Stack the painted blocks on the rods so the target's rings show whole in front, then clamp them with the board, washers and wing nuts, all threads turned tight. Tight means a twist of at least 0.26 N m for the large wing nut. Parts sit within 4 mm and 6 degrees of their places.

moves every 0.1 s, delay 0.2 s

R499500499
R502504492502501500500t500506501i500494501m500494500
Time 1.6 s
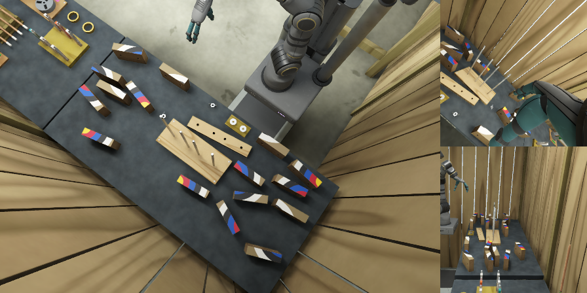C578 R484706391500600500439500421081t513490603i518589604m503590605e564695398

R507510480506502501500t500511501i500489501m500488500
R514520462511504502500t500511501i500488501m500488500
R521529446517506503500t500511500i500490500m500488500
R526537435520508504500t500507500i500497500m500499500
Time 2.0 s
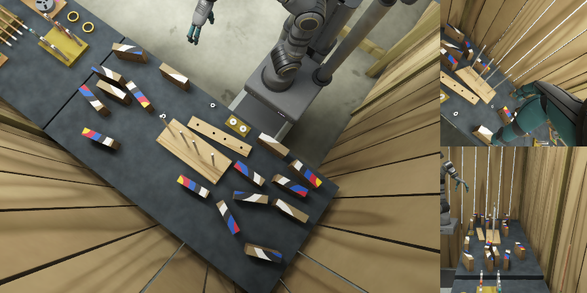C578 R485708387499600504438503422068t513499605i518579606m503580605e569695398

R529541430522509506500t501521499i500487500m500494500
R530544430522509507500t500502500i500500499m500499500
R531545430522508508500t501515498i500490499m500492499
R532547432521508509500t500492500i500504500m500499500
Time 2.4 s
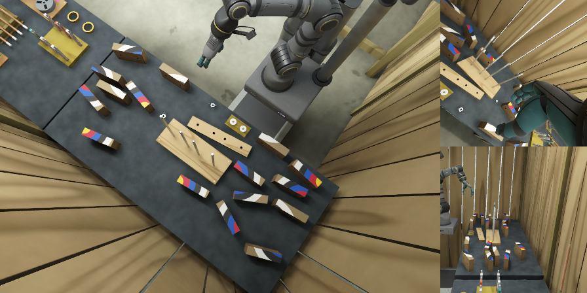C578 R494720367496596527430517430045t513514605i518569606m503574605e581697398

R533548433519507510500e508502484
R535550435518506511500
R537551437516505511500
R540553441514503512500
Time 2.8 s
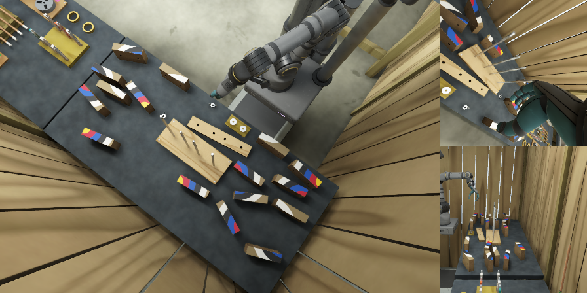C578 R504734347490587548423524441052t513507605i518572606m503572605e584698394

R542554444511501512500
R543553451508499512500e475495479
R543549457505497511500e473496479
R547547464501494511500e490500481
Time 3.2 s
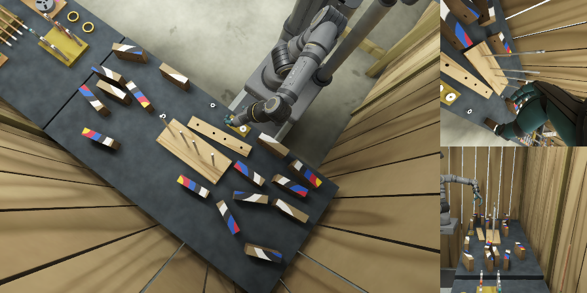C578 R516750330481577561418522447054t513506605i518573606m503572605e578697387

R553547469498490510500e514507482
R561549474495486509500e533511488
R567551479494483508500e540513495
R570551484492481506500
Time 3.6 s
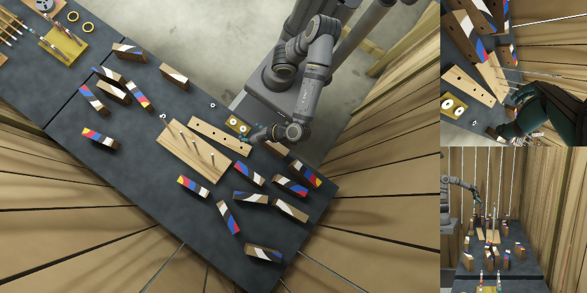C578 R531765320467573559421512441054t513506605i518573606m503572605e579698381

R570550488492479504500
R561546492492481501500e527511504
R547542494494485500500e519509499
R529531497496491499500e509505496
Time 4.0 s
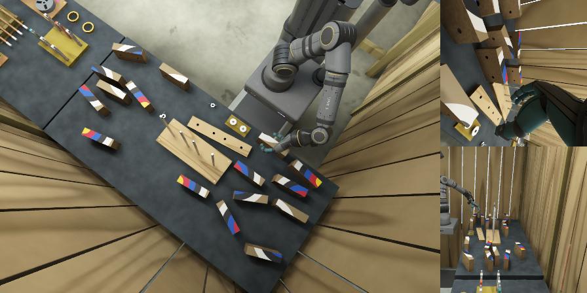C578 R554782314450575543436502423054t513506605i518573606m503572605e591703382

R515519498
hold
R501502500500499499500
R499500500
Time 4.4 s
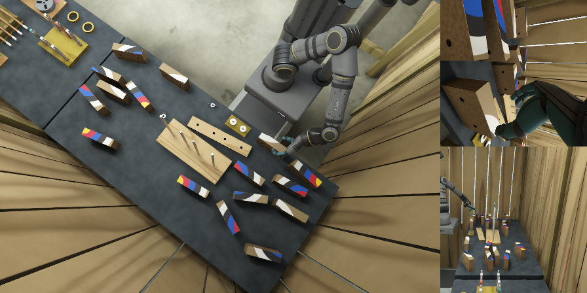C578 R559789314448576538440500420054t513506605i518573606m503572605e594704381

hold
hold
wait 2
R498499500
hold
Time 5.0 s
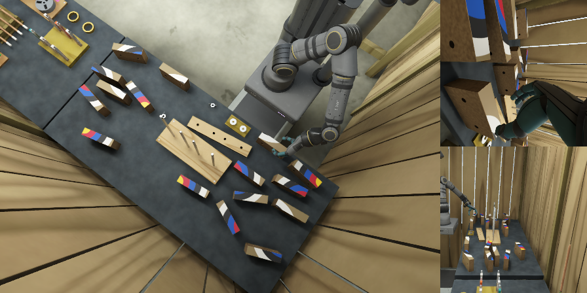C578 R559789314448577538441500419054t513506605i518573606m503572605e593704381

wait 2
R499508501e501502496
R499516502e503504492
R499522502e505506489
R499521501e505506489
R499515501e504504492
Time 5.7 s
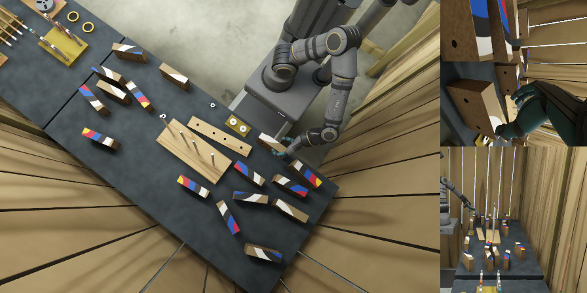C578 R559792314448576538441500419054t513506605i518573606m503572605e594705379

hold
hold
hold
hold
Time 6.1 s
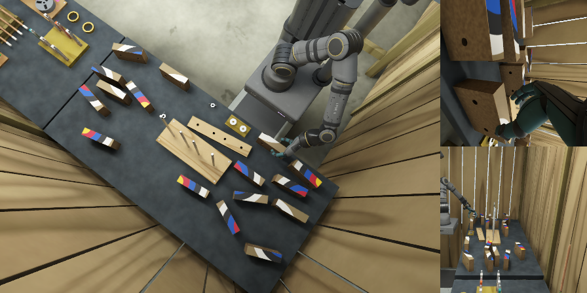C578 R559796314448577538441500419054t513506605i518573606m503572605e595706377

R499508500t500503500i500499500m500497500
R499515500t500505500i500496500m500495500e507507493
R499519500m500495500e508509490
R499517500t500505500i500496500m500495500
R499511500t500504500i500496500m500495500
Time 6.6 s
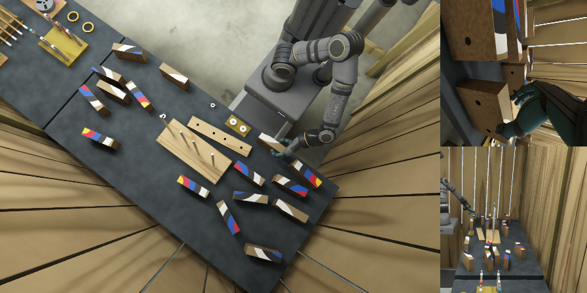C578 R559799314448576538441500419047t513509605i518570606m503568605e597707376

R499506500t500504500i500495500m500495500
Rt499504500i500495500m500495500
Rt499504500i500495500m500495500
Rt500504500i500494500m500495500
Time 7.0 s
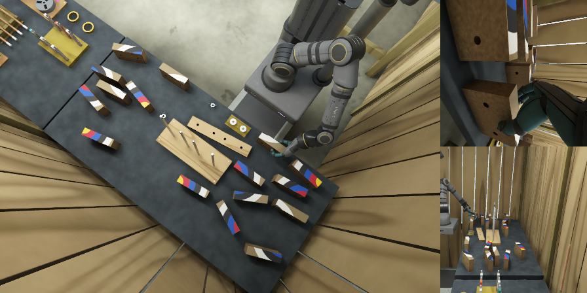C578 R559802314448577538441500419037t513514605i518565606m504563605e598709374

Rt500504500i500494500m500495500
Rt500501500i500494500m500500499
R498498500i500498500m500499500
R496490500499502498500t501509499i500495499m500497499
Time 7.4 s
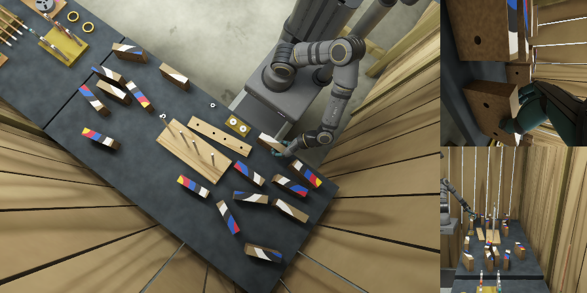C578 R559802314448577538441500419031t513516605i518559606m503559606e598709374

R491478500498505496500t501517496i500491497m500494498
R478464500495514489500t502521495i499487496m500493498
R464453501493523482500
R452451502491530476500t501520495i499486497m500492498
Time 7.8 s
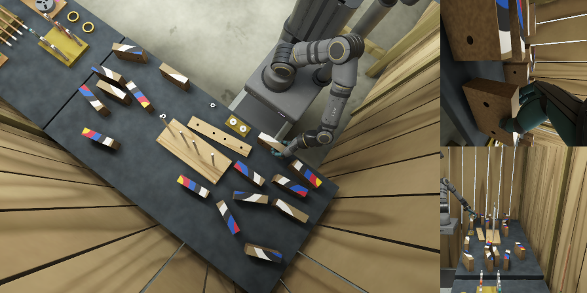C578 R556796314456581539435502424028t513518605i518558605m503559605e594706376

R447453504489533473500
R446458506488535472500i500486496
R447460507487535473500
R447462509486535473500e432494528
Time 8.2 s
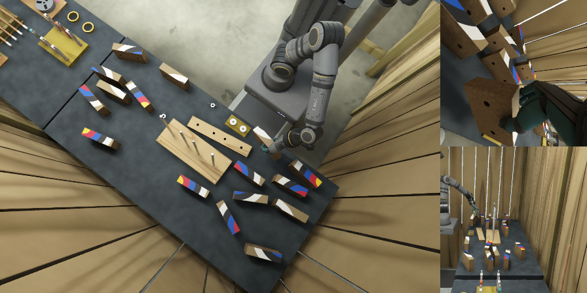C578 R542782315495592538415516449028t513517605i518558606m503558606e572697381

R447462510485535474500e434500532
R447461512484535474500e441505536
R447460514483535475500
R446459517483535476500
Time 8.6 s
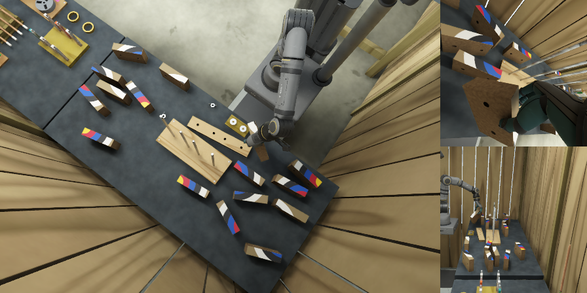C578 R528770317533593517409536479028t513517605i518558606m503558606e552696390

R446459519482535476500
R447459521481535477500
R448460522480535477500
R448461522480535478500
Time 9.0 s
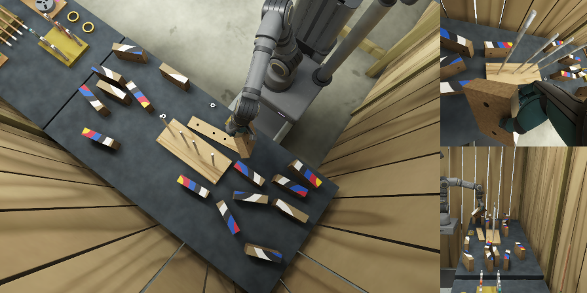C578 R514759321554583487416554501028t513517605i518558606m503558606e540699402

R448463522480535478500
R447465520480535478500
R447467519480535477500
R446470517480535477500
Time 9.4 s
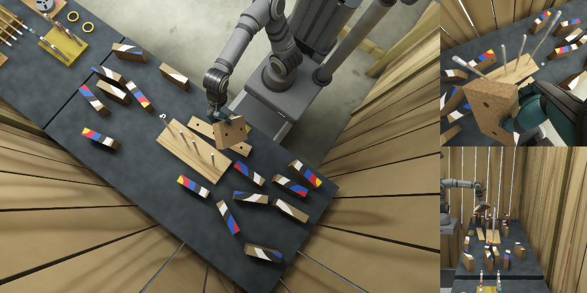C578 R498747326559563449435574516028t513517605i518558606m503558606e535703412

R445473515480535477500
R444477513480535477500e482516513
R443480510480535477500e481517512
R441484509480535476500
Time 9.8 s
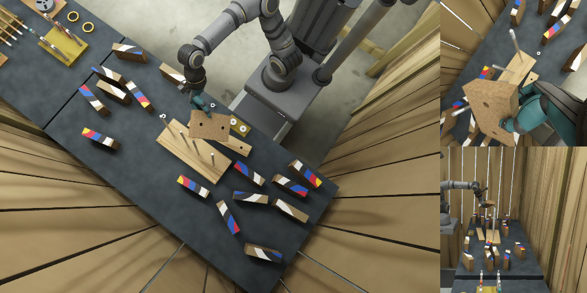C578 R481737330546535418462591517028t513517605i518558606m503558605e531707416

R441489508481534476500t500521494i499487496
R448496506484529479500
R459502504487523484500
R474504502492515490500
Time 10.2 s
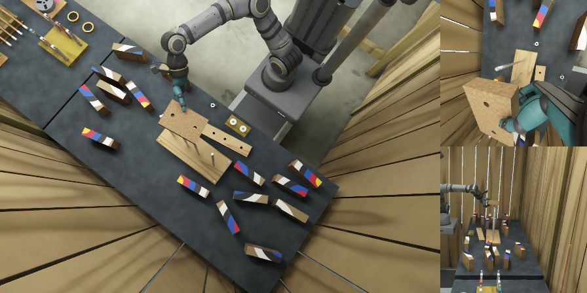C578 R460732333515506401494600505028t512518605i517558605m503558606e525713418

hold
hold
hold
hold
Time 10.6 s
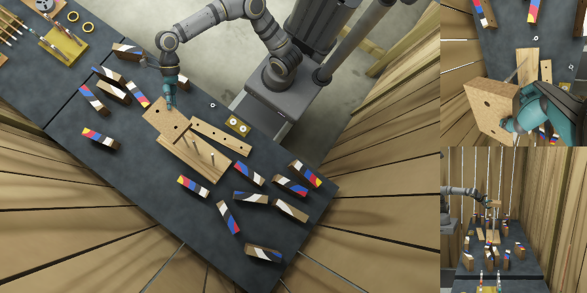C578 R455733333506500400500600500028t512518605i517558605m503558606e523715419

hold
hold
hold
R501500499
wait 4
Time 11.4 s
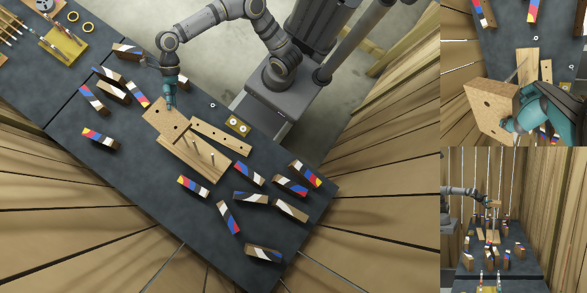C578 R456733333506500400500600500028t512518605i517558605m503558606e523714419

R500500500499498501500
R500502500498496501500
R500503500497493502500
R500503500497493502500
R500504500
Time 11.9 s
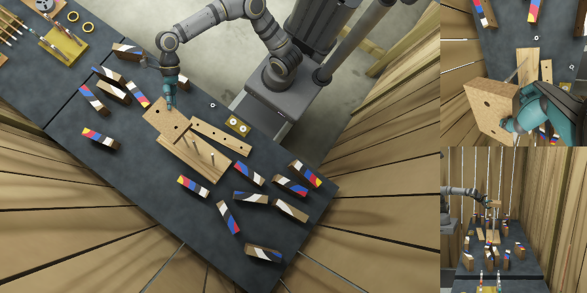C578 R456733333508499400499600499028t512518605i517558605m503558606e522716419

R500504500499497501500t500520495m501492497
R500508500
R500512499
R500517499
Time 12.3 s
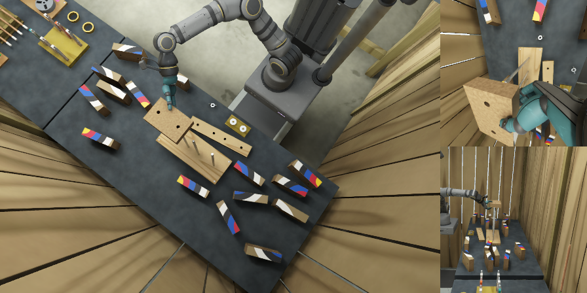C578 R456734333514498401498600497028t512518605i517558605m503558606e520717420

R500520500
R500522500e497508507
R500526500
R500534500
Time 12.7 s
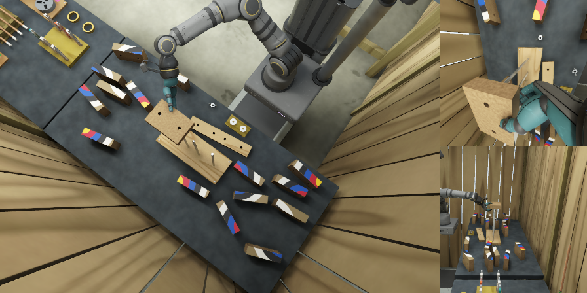C578 R456740333514498401498600497028t512517605i517558605m504558605e520719421

R500543500
R500553500500502500500
R500561500500504500500e493518512
R500565500500506500500e493520512
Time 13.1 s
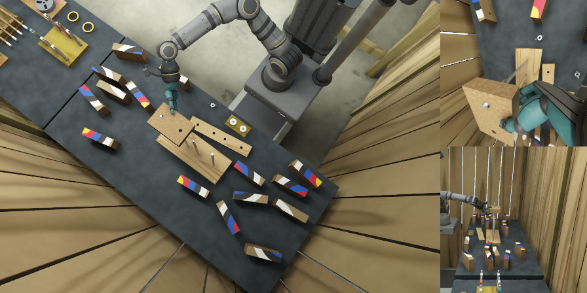C578 R456752333514497401498600497028t512517605i517558605m504558605e518722424

R501566500500506500500e492522512
R501567500500506500500e491523510
R501567500501507500500e490524508
R501567500501507500500
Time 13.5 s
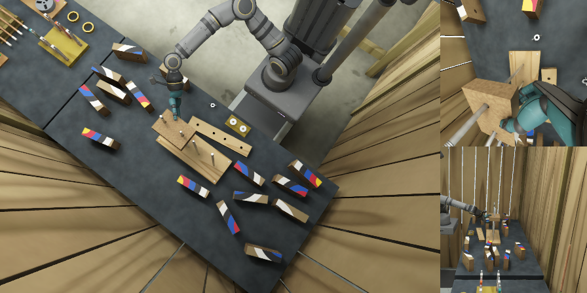C578 R456770333508497400498600497028t512517605i517558605m504558605e516729427

R502566500501507500500
R502563500500507500500
R502556500500506500500
R501540500
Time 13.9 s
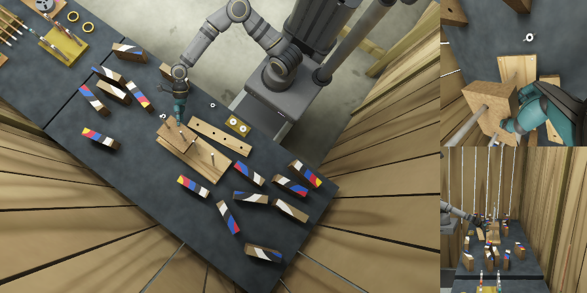C578 R456793333501497400498600497028t511517605i517558605m504558605e512737429

R501522500
hold
Rt502521495i500488497
hold
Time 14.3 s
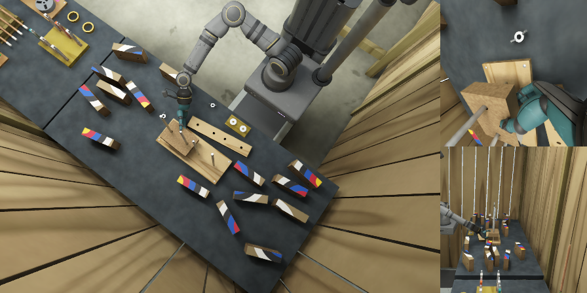C578 R456803333497497400497600497028t511517605i517558605m504558605e511742429

hold
R500503497511501499500t502516496i500491497m500494498
R501507495521501499500t500505499i500497499m500498499
R503507495531501499500t500499500i500501500m500501500
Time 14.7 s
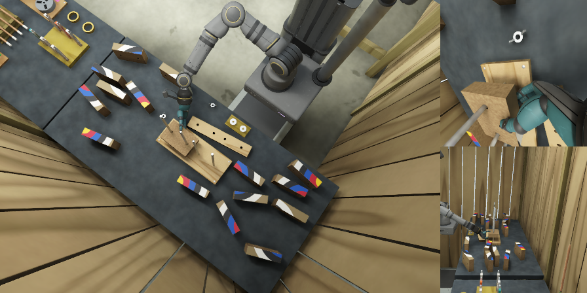C578 R456804333497499400498600499028t512517605i518558605m504558605e510741429

R505505496535501499500t500499500e504443440
R506502495536501499500t499498500i500502500m500502500e509448435
R506500496535501499500t499498500i499502500m500502500
R506498499526501500500t499495500i499507500m500506500
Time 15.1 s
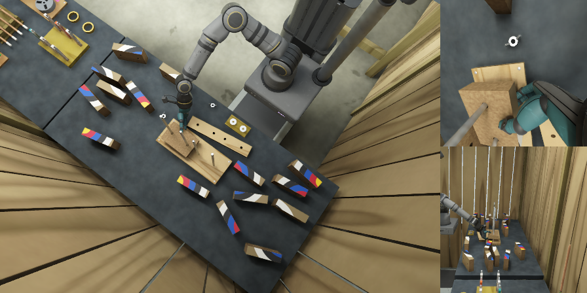C578 R457807333497532405499595532033t513515605i518560606m504560605e511725412

R506497502t500490500i500513500m500512500
R506498504t500490499i500515499m500514499
R505499505t501495500i500509500m500509500
R506500507i500502500m500504500
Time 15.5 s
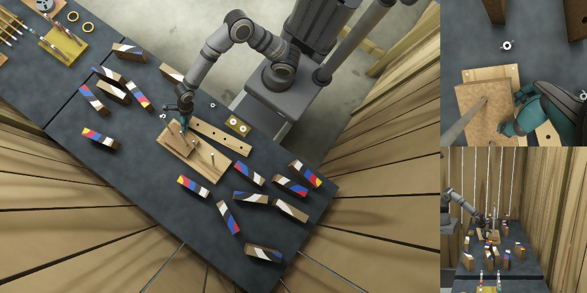C578 R459807333496552415500585552052t512507605i517572606m504570605e514717401

R507499509501499500500
R509489515503495502500t500501500i501498500m499500500
R511476520506489506500
R510460525511480511500i500499500
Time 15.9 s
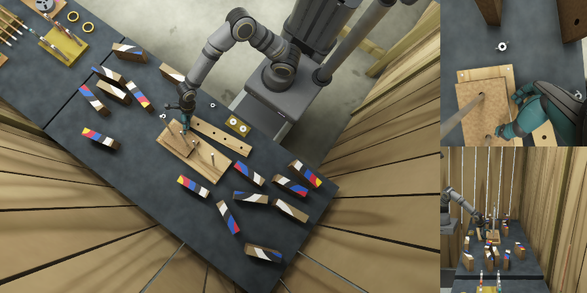C578 R461806336497554416498584554056t513506605i518574606m503574605e516715402

R510449527515472515500i500499500m500499500
R509443528518467517500e544469500
R508441527518464518500
R506441527517463518500
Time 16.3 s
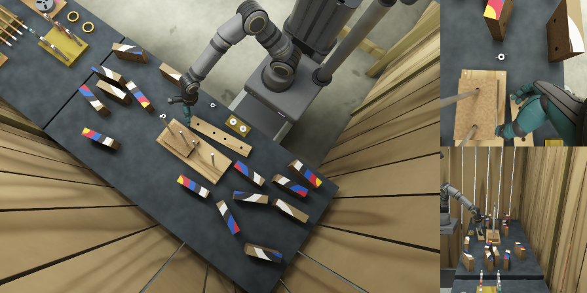C578 R465794344508564424474575560055t513506605i518573606m503573605e527706403

R505442526516461517500
R503444525514461516500
R502447524513460515500
R500451522511460514500
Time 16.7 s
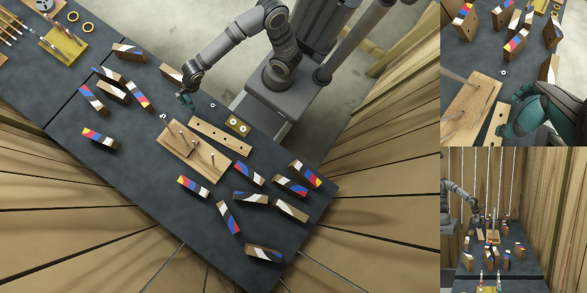C578 R467774354523580445433554551054t513506605i518573606m503573605e541699401

R499454521509460513500
R497457520508460512500
R496458519507460512500
R496459519507459513500
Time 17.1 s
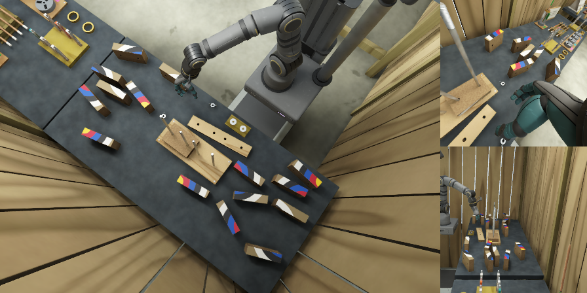C578 R467761360529588462413540527054t513506605i518573606m503573605e551696395

R496460520506459513500
R497460520505458514500
R498461520505457515500
R500461521504457516500
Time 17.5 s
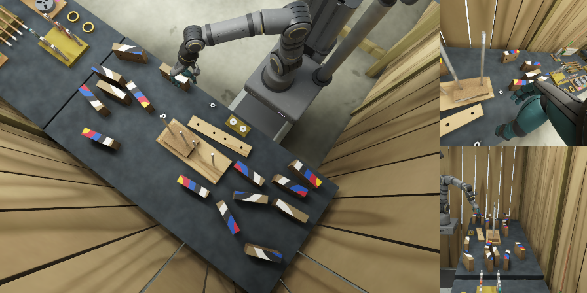C578 R466749367529594481404527489054t513506605i518573606m503573605e555695391

R502462522503457517500
R504463523502458518500
R505464523502459518500
R506470520502465516500
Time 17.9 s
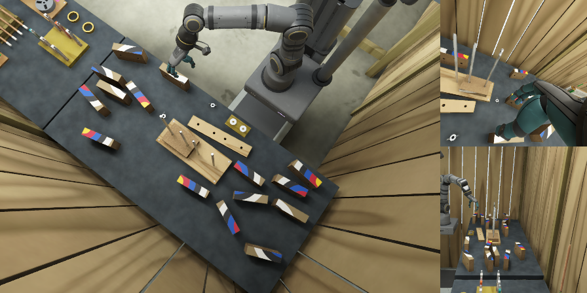C578 R466737374517599495416512448054t513506605i518573606m503573605e556695389

R505476516501472513500
R503485510501482509500
hold
hold
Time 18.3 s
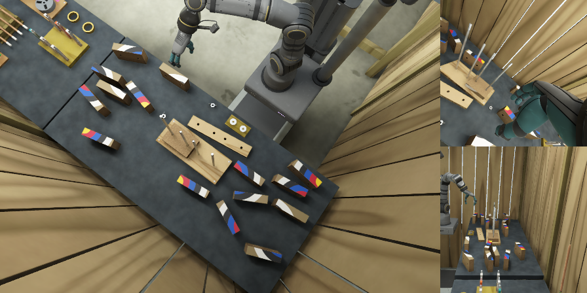C578 R467729380502600500436501423054t513506605i518573606m503573605e557695390

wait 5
R499501500
hold
hold
hold
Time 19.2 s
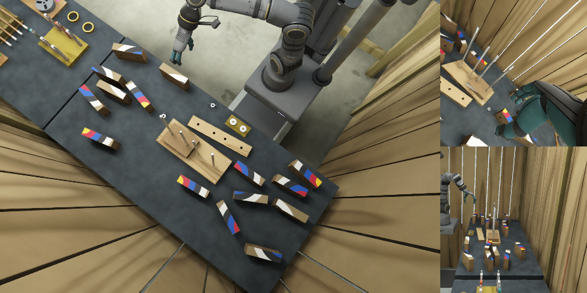C578 R467728380500600500439500421054t513506605i518573606m503573605e557695390

R499500499
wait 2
B500496500
B500484501
B499467502
B499452503
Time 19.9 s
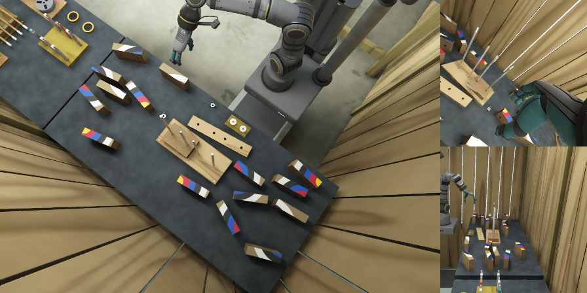C578 R467728381500600500439500421054t513506605i518573606m503573605e555695392

B499445503
B500448503
B500459503
B500475502
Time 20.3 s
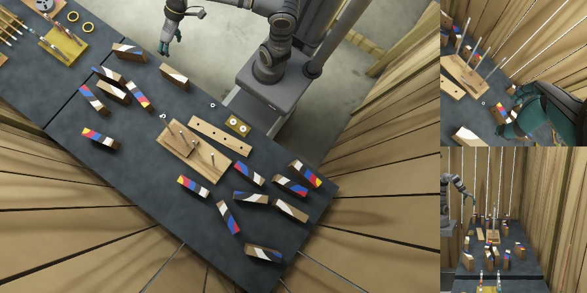C578 R452728392500600500440500420054t513506605i518573606m503573605e540695404

hold
hold
hold
hold
